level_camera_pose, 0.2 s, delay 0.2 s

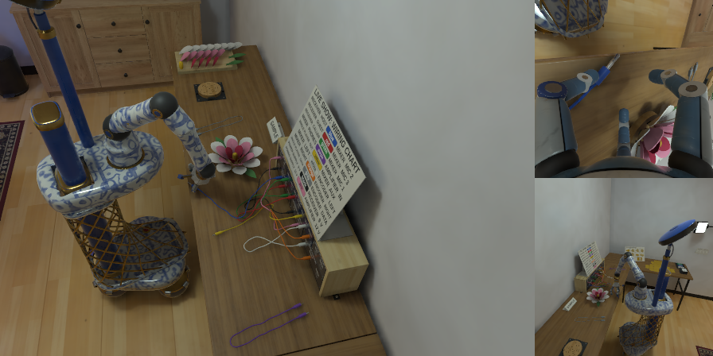R -247 1389 1249, -25 81 53, 32 -45 84, 80, tips 0 -48 147, 41 24 146, -41 24 146. Base. Camera 1430, 4 74 67, 100 -5 0
R438847562475581553532455584080t500500500i500500500m500500500 B500500500

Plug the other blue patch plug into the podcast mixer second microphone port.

R441843557469582547535464586079
